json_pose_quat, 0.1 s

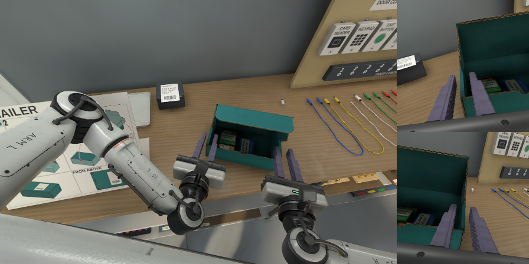R 449 -192 110, 97 -7 -23, -8 -100 0, 26. L 468 33 108, 97 -8 -24, -8 -100 0, 26. Base. Head 10 52. Camera 144 13 554, 61 11 -79, 17 -98 0
{"right": {"position": [0.449, -0.192, 0.110], "rotation": [0.023, 0.785, -0.031, 0.618], "gripper": 0.026}, "left": {"position": [0.468, 0.033, 0.108], "rotation": [0.024, 0.786, -0.032, 0.617], "gripper": 0.026}, "base": [0.000, 0.000, 0.000], "head": [0.174, 0.909]}

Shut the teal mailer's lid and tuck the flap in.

{"right": {"position": [0.439, -0.215, 0.114], "rotation": [0.025, 0.854, -0.034, 0.519]}, "left": {"position": [0.460, 0.056, 0.112], "rotation": [0.016, 0.853, -0.032, 0.520]}, "head": [0.172, 0.906]}
